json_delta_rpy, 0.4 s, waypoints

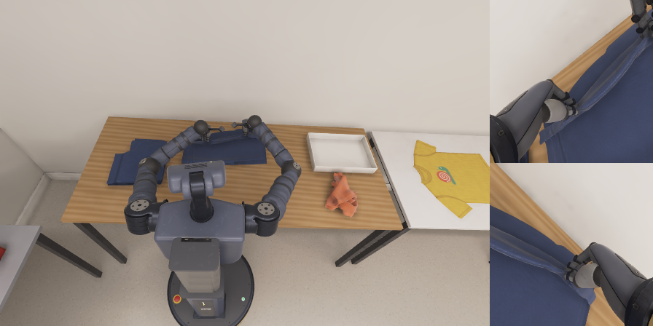R 704 -175 62, 0 0 -100, 98 18 0, 0, tips 17 42 125, 21 53 126, 6 51 127, -13 47 122, -28 49 109. L 653 43 55, -3 0 -100, -100 -1 3, 0, tips 16 -44 125, 22 -55 127, 2 -50 125, -13 -47 122, -27 -49 109. Base. Camera -324 -88 1152, 60 -6 -80, -1 -100 7

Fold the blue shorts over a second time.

{"right": {"position": {"x": 17.3, "y": -1.3, "z": 15.1}, "thumb": {"thumb_x": 3.9, "thumb_y": 39.0, "thumb_z": -22.4}, "index": {"index_x": -2.4, "index_y": -23.4, "index_z": -11.2}, "middle": {"middle_x": -1.0, "middle_y": -13.7, "middle_z": -7.2}, "ring": {"ring_x": 0.0, "ring_y": 0.3, "ring_z": -0.4}, "little": {"little_x": 0.1, "little_y": 0.8, "little_z": 0.0}}, "left": {"position": {"x": 12.5, "y": -0.4, "z": 9.9}, "rotation": {"roll": 0.0, "pitch": 2.9, "yaw": -0.1}, "thumb": {"thumb_x": 4.2, "thumb_y": -43.2, "thumb_z": -24.1}, "index": {"index_x": -4.1, "index_y": 26.9, "index_z": -12.8}, "middle": {"middle_x": 3.0, "middle_y": 9.6, "middle_z": -5.4}, "ring": {"ring_x": 0.0, "ring_y": -0.3, "ring_z": 0.0}, "little": {"little_x": 0.1, "little_y": 0.0, "little_z": 0.0}}, "base": {"forward": 0.1, "left": 0.0, "turn_left": 0.0}}
